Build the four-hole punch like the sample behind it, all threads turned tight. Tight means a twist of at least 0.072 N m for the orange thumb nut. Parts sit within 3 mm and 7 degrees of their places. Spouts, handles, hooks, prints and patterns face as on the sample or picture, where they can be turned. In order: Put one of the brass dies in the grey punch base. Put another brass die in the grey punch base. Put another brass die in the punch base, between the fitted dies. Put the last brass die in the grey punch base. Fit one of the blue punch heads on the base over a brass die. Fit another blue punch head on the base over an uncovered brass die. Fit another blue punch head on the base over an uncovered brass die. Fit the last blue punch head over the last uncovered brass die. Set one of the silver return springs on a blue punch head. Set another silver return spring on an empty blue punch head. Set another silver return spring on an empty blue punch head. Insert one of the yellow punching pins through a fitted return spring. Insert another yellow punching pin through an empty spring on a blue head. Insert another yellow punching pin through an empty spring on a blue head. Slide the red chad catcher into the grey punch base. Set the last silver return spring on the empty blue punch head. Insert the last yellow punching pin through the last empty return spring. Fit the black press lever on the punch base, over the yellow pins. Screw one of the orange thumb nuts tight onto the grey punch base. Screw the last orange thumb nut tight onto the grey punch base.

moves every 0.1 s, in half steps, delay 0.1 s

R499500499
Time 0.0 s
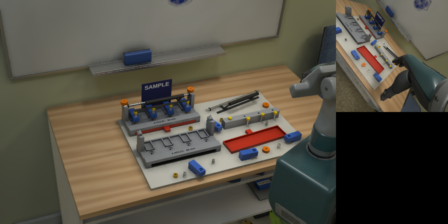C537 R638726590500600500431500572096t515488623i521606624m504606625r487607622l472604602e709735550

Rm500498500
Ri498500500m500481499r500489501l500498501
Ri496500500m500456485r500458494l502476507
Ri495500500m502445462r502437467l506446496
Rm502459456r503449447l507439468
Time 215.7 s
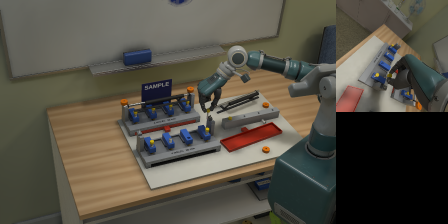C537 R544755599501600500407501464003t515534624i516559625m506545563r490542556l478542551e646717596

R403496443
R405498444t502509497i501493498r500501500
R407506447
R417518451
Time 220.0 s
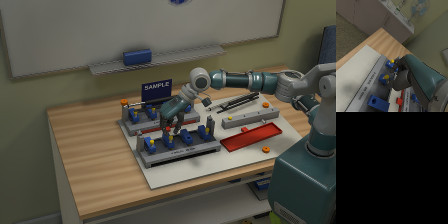C537 R513768582499600498407499463010t515530624i516564625m506544573r490540565l479539559e616723595

Rt499483502i501519502m499503521
Rt500469501i504530501m498523542
Rt500465498i508533498m497554545
Rt501474497i506523497m501553529
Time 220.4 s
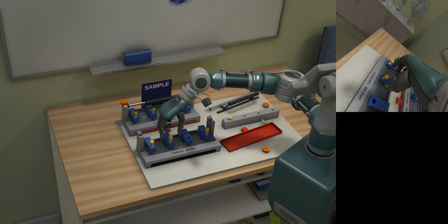C537 R513768582499600498407499463050t515507627i518589628m505554607r490540566l479539559e616723595

Rt500487497i505511497m502539509
Rm502518500
hold
Ri500503499
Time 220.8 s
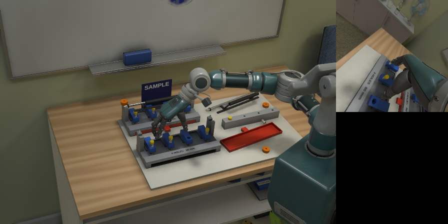C537 R513768582499600498407499463096t515488623i524603625m506605625r490540566l479539559e616723595

R501496499t500502501i500499500m500497500
R504482498500502500500t500508501i500493500m500490500e506486503
R507466501500508500500t500511501i500490500m500488500
R519454506500524500500t500514501m500488500
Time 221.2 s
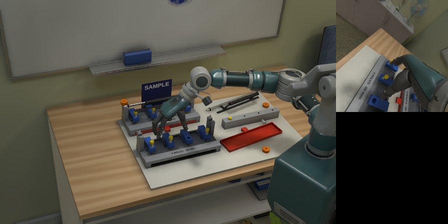C537 R513766582499600498407498464092t515491624i524597627m506600625r490540566l479539559e616722595

R533452511500538500500i500492499m500488500
R546464518503550500500t500505499i500489500m500488500
R550480522501558499500t500503498i500488500m500488500
R552494524500560500500t500508499i500488500m500488500
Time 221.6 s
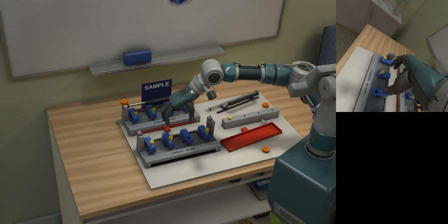C537 R521758586499600500400499494066t515504625i523585625m506584625r490540566l479539559e625716597

R550500522500560500500t500510500i500488500m500488500
R552504521500560500500t500511500i500495500m501495500e544486500
R552506521499562499500t500511500i500495500m501495500
R550508522500562497500t500506500i500499500m501500500
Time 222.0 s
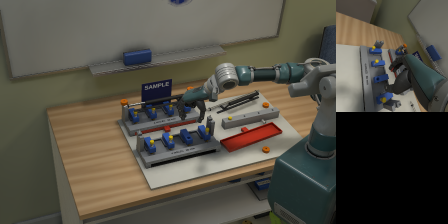C537 R532758591498600500407498537043t515515624i524573626m506573625r490540566l479539559e636713597

R550508522501560499500t500502499i500495499m500496499r500500499
R550508522500560500500t500501500i500498500m500498500r499500500
R553508522500560500500i500499500m499500500
R552508521500560497500t500506500i500499500m499499500r500500499
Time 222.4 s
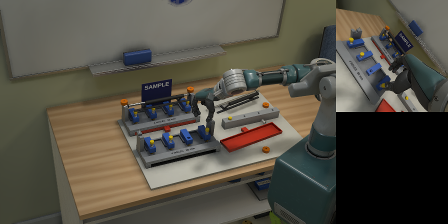C537 R543760597498600500433499574035t515520624i524570625m507570625r490540566l478539559e641712597

R552506521500560497500t500502500i501500500m499500500r501500500e506496500
R550506522499560499500t500502500i500499500m500499500e506494500
R550508522500562500500i500501500m501500500r500500501
R550510522501562499500t500501500
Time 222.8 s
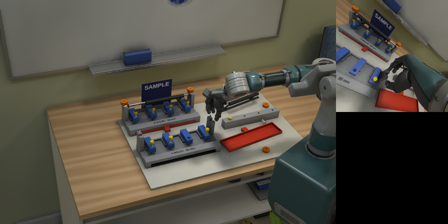C537 R554761602499600500471500596031t515523624i524569625m506570625r491540566l478539559e643712597

R550508522500560497500
R550506522499560499500
R552506521499560499500e503502500
R552508521500560497500e500498500
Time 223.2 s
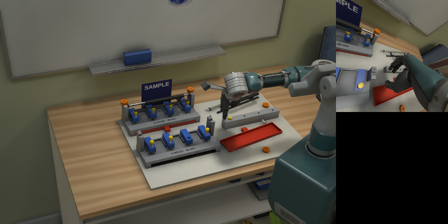C537 R565763608499600500516500599031t515524624i524570625m507570625r490540566l478539559e643714597

R550508522501560499500e499484499
R550510522501560499500e504468498
R553516522500560500500e503464497
R552528524500560500500e503466497
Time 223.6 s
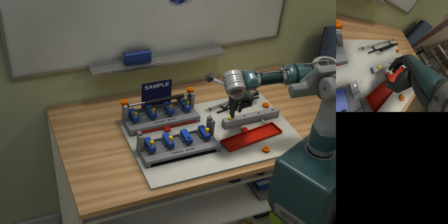C537 R576766613500600500557500582031t515524624i524570625m507570625r490540566l478539559e644710596

R550544522500558500500e497476497
R543562518500548500500e494500500
R532576513500536500500
R519568506500522500500
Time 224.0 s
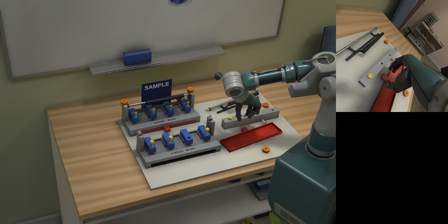C537 R586777618499600500584501555031t515524624i524570625m507570625r490540566l478539559e644706596

R507546501
R500522497
R500508497
hold
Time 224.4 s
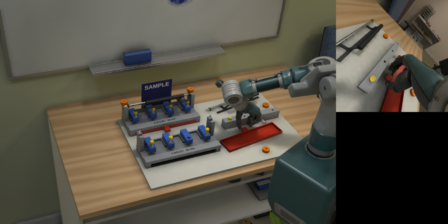C537 R588786618499600500587501549031t515524624i524570625m507570625r490540566l478539559e642711597

hold
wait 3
R503504494501500499500
R504512493
R504516493
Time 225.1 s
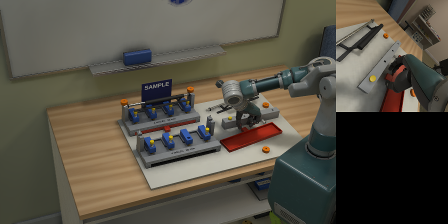C537 R588786618500600500587500549031t515524624i524570625m507570625r490540566l478539559e642711597

R501516496
R500516497
R500514497
R500508497
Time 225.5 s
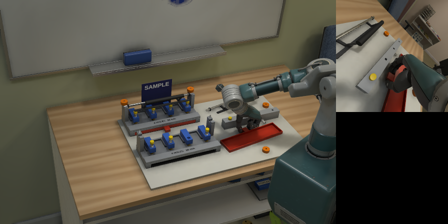C537 R588790618500600500587500549031t515524624i524570625m507570625r490540566l478539559e642713597

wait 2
Ri500499500
hold
Rt500499500
Rt500499501
hold
R503504497t500499501
R503492497
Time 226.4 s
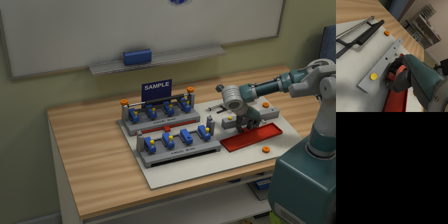C537 R588790618499600500587500549030t515524624i524570625m507570625r490540566l478539559e642713597

R501476496
R500464497
R500466497
R500478497t500501499
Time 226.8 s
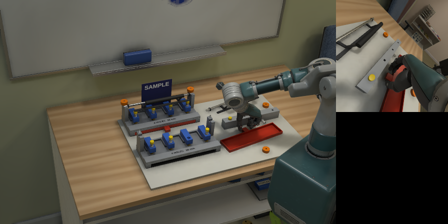C537 R588787618500600500587500549031t515523625i524569625m507570625r490540566l478539559e643712597

R500490497
R500496497
hold
hold
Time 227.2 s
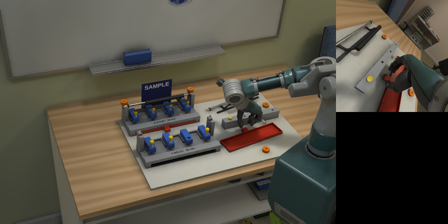C537 R588784618500600500587500549030t515524624i524569625m507570625r490540566l478539559e644711597

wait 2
R499506499
R497516497e492498500
R497522497e487506502
R499520499e493512502
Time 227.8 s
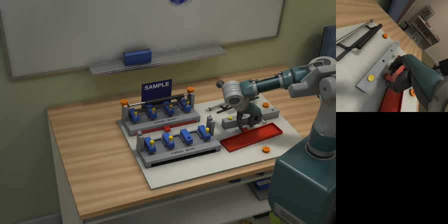C537 R588786618500600500587500549030t515524624i524569625m507570625r490540566l478539559e643711597

R501520499e497510500
R501518499500500500500
R500506497
hold
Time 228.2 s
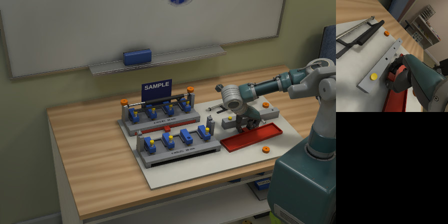C537 R588790618500600500587500549030t515524624i524569625m507570625r490540566l478539559e642713597

hold
R500500497
hold
hold
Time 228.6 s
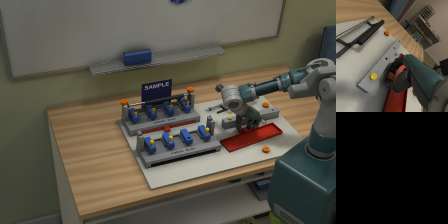C537 R588790618500600500587500549030t515524624i524569625m507570625r490540566l478539559e642713597

hold
Rt500504500i500496500m500496500
hold
Ri500496500m500496500
Rt500503500i500496500m500496500
Rt500503500i500496500m500496500
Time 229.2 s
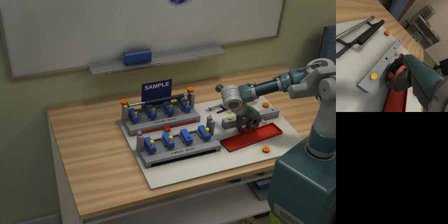C537 R588790618500600500587500549023t515528624i524566625m507566625r490540566l478539559e642713597

Rt500503500i500495500m500495500
Rt500501500i500499500m499499500
Rt500508498i499497499m499497499r500500498l500500499
Rt501514496i499495498m499495497r500500497l501500497
Rt501515496i499494498m500494497
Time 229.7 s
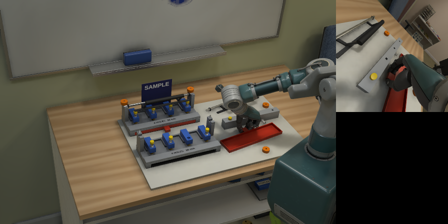C537 R588790618500600500587500549020t515528624i524563626m506563626r490540566l478539559e642713597

Rt502516496i499492498m500493497r500500497l501501497
Rr500500497
Rt501515496l500500498
Rr500500497l500500498
